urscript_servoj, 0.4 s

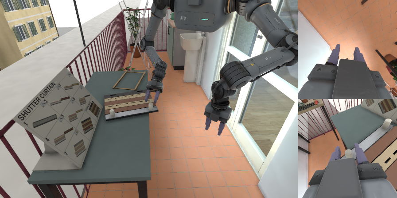R joints -3 31 -60 105 35 -22 20, 420 -70 77, 85 30 -42, 33 -94 0, 46. L joints 48 48 -61 86 -83 -26 119, 468 325 97, 0 0 -100, -1 -100 0, 46. Torso joints 549. Base. Camera 1091 464 639, -65 -53 -54, -62 79 -3
servoj([-0.0588, 0.5459, -1.0437, 1.8384, 0.6113, -0.3856, 0.3462]) # right
rq_move(130) # right
servoj([0.8444, 0.8403, -1.0697, 1.5024, -1.4549, -0.4515, 2.0797]) # left
rq_move(131) # left
set_torso([0.549])
set_base([0.000, 0.000, 0.0000])

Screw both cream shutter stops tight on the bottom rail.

servoj([0.1016, 0.6681, -0.8956, 1.9344, 0.0419, -0.7281, 0.6695]) # right
servoj([1.0209, 0.7504, -1.3615, 1.5840, -1.3907, -0.3944, 2.2632]) # left
set_base([0.000, 0.000, -0.0002])
